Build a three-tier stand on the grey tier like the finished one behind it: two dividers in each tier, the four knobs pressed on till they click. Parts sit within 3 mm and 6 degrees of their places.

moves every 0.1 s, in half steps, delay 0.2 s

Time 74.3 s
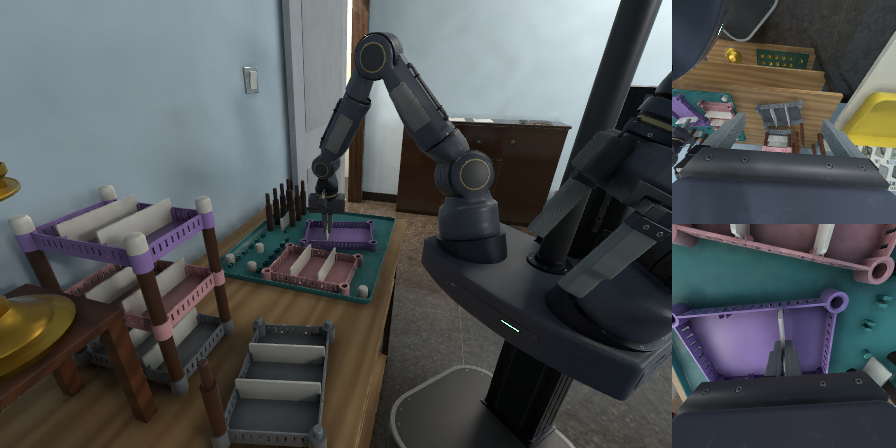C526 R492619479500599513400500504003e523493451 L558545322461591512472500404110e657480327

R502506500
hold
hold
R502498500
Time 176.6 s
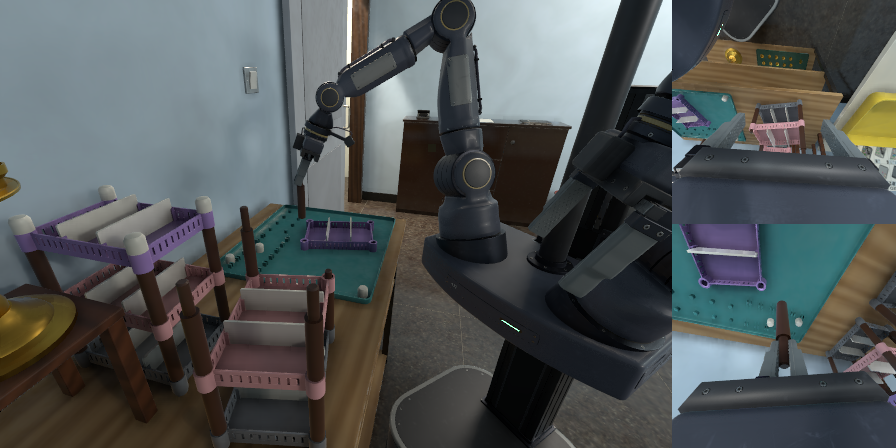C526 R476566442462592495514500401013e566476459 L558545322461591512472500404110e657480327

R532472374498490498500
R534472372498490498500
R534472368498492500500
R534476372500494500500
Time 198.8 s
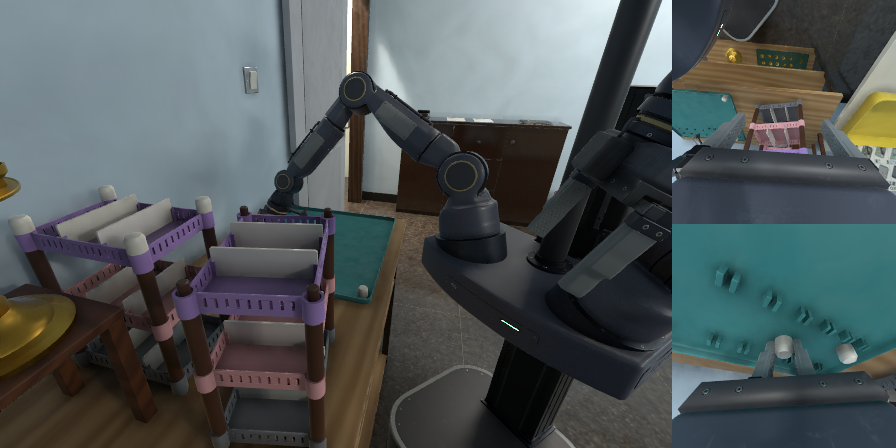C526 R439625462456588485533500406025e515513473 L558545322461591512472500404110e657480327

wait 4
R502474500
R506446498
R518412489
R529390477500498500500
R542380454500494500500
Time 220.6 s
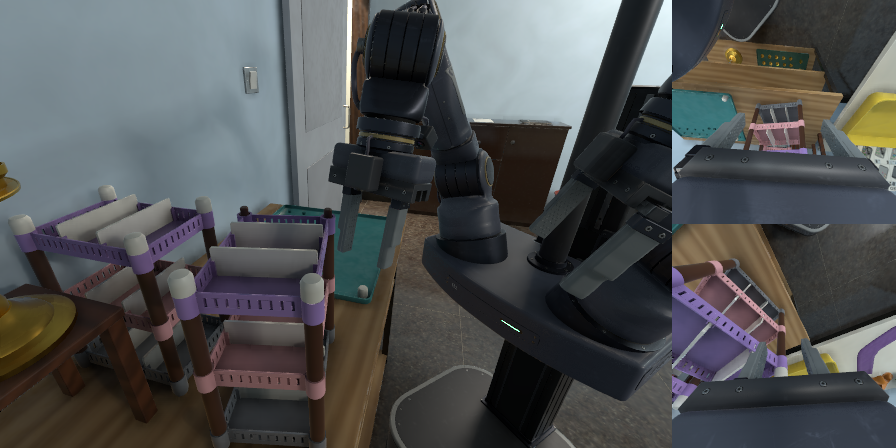C526 R512555337486597479584500446049e538481428 L558545322461591512472500404110e657480327

R533566613490428502500
R527564609490430500500
R519560599490434498500
R511562598490434498500
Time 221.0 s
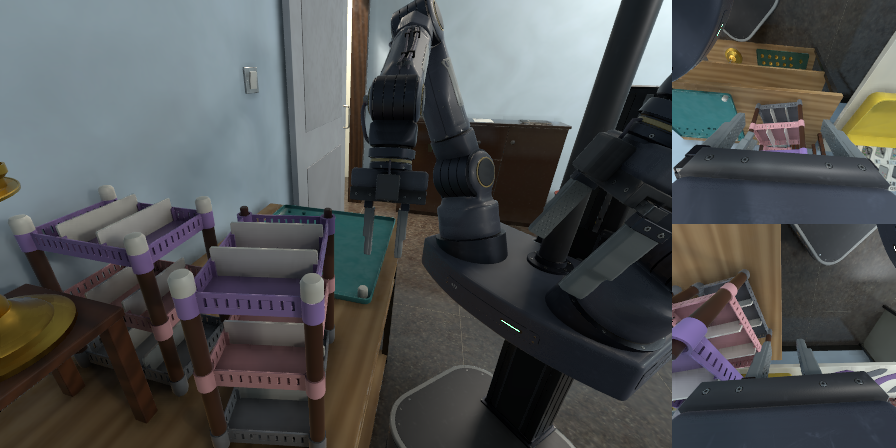C526 R520569361497594467600500493036e545479449 L558545322461591512472500404110e657480327

R505564598492436496500
R501568600492438496500
R495574600492442496500
R489580601494446496500e440544537
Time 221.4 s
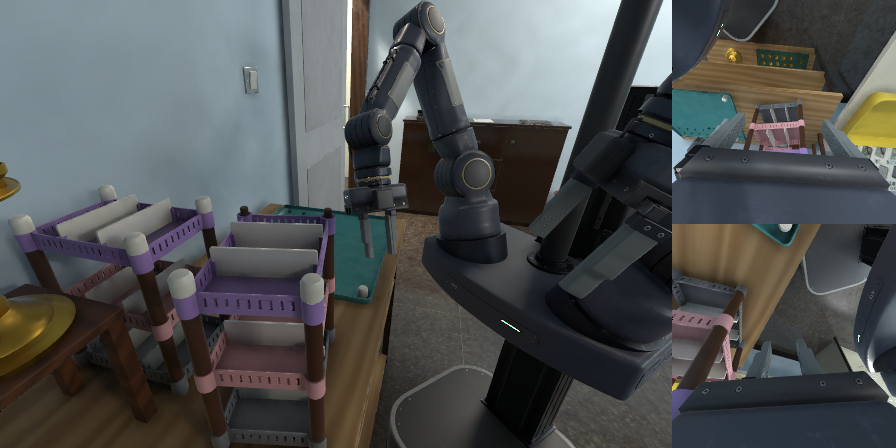C526 R521583383517591463592499540036e543482457 L558545322461591512472500404110e657480327

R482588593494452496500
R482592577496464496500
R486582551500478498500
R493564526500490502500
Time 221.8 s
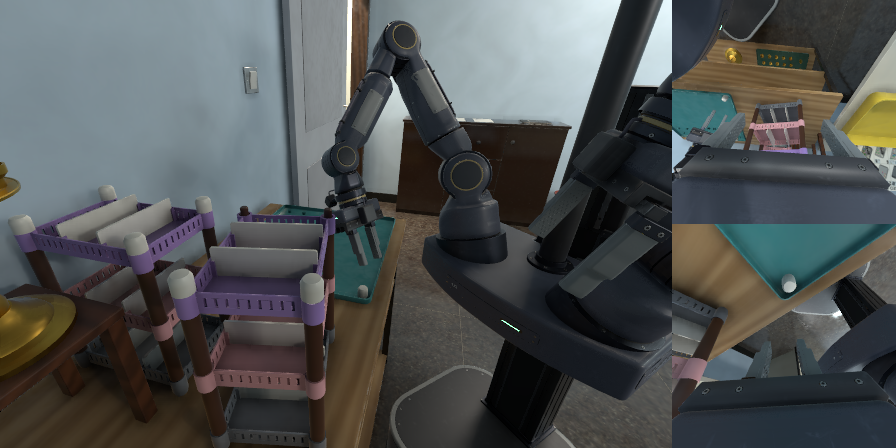C526 R518601403533588467570500571036e529494465 L558545322461591512472500404110e657480327

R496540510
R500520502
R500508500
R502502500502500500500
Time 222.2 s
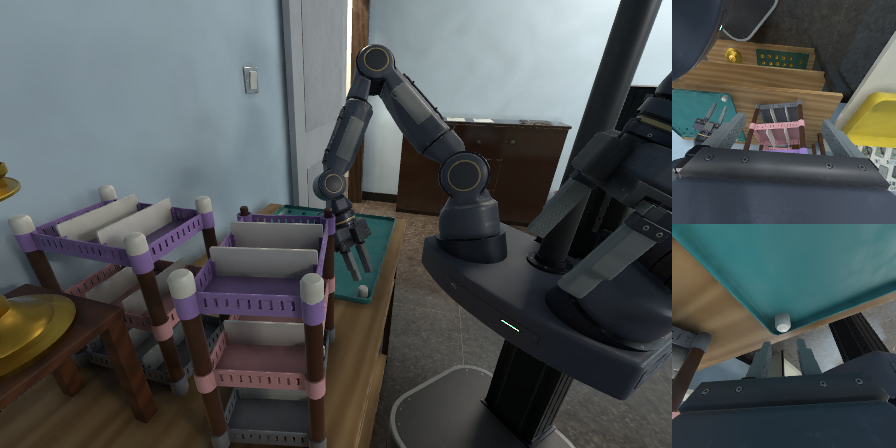C526 R516614408536588469565500576036e522500467 L558545322461591512472500404110e657480327

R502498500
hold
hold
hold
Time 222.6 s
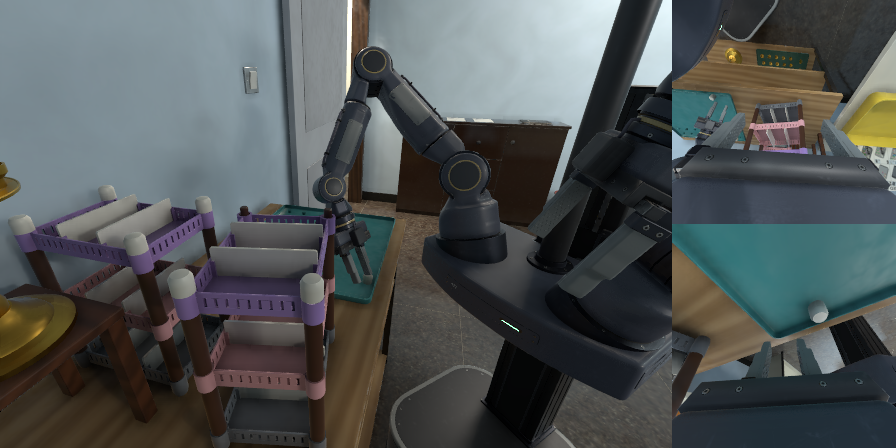C526 R516614408536588470565500576036e521500466 L558545322461591512472500404110e657480327

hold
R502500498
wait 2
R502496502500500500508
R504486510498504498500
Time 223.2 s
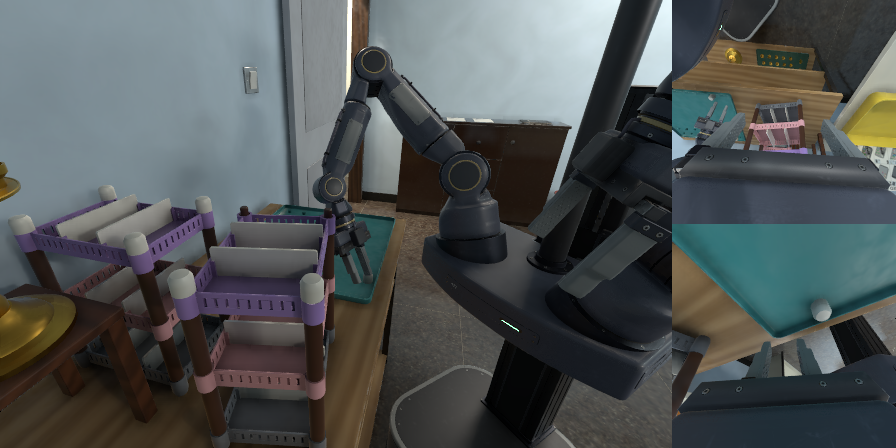C526 R516614408536588470565500576036e521501466 L558545322461591512472500404110e657480327

R509476520496508496500
R516480543490518492500
R523490561485526489500
R521502561487526489500
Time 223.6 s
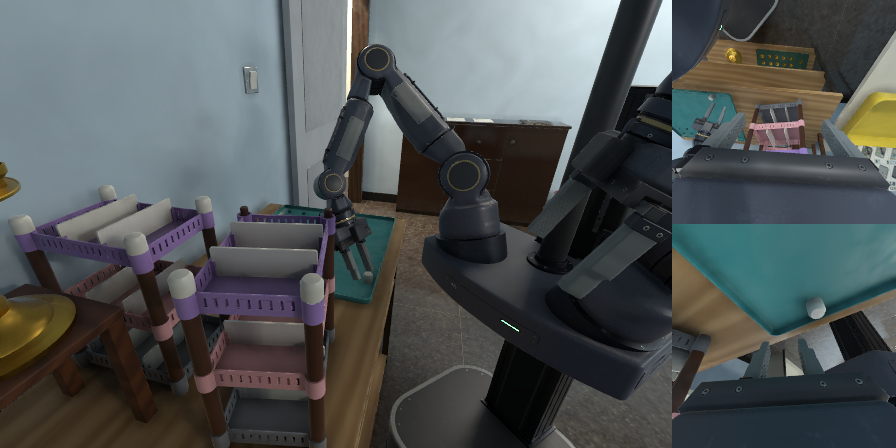C526 R517611411536587466568500573044e527498471 L558545322461591512472500404110e657480327

R514512543492516492500
R509516524496508496500
R504512508
R502506502
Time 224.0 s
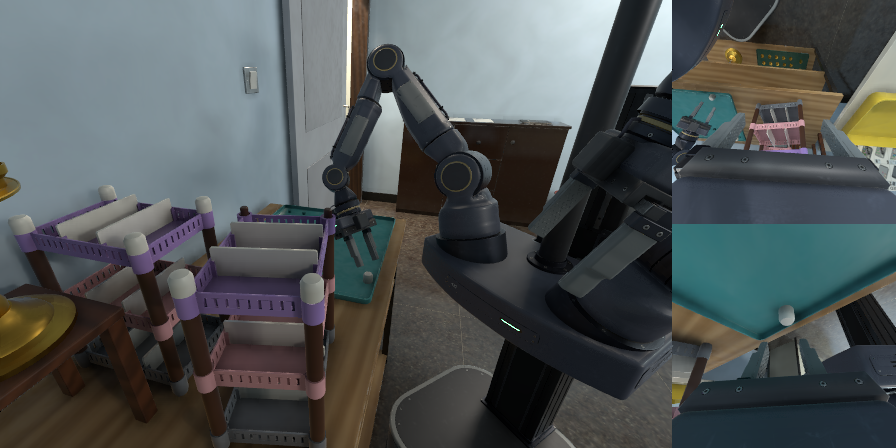C526 R521613423536581453580500561044e532500478 L558545322461591512472500404110e657480327

hold
L502500500
hold
R502502500
R502522500
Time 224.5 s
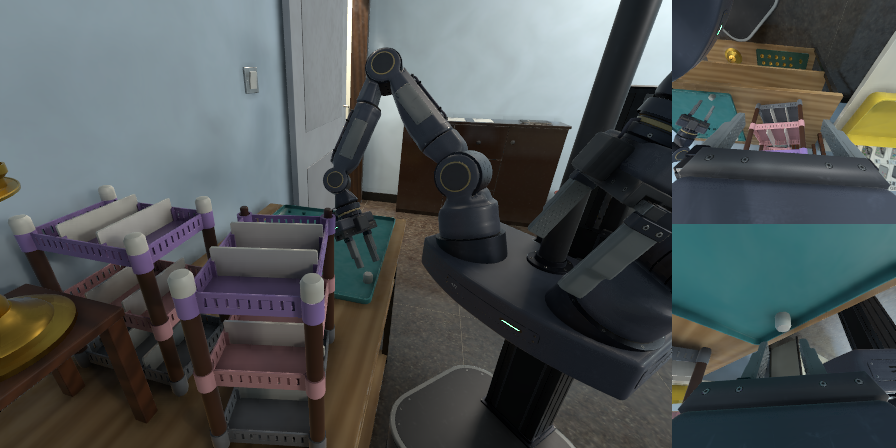C526 R521614423536581453580500561044e532500479 L558545322461591512472500404110e657480327

R500542500
R500544502
R500532502500500502460
R502516500500500502460
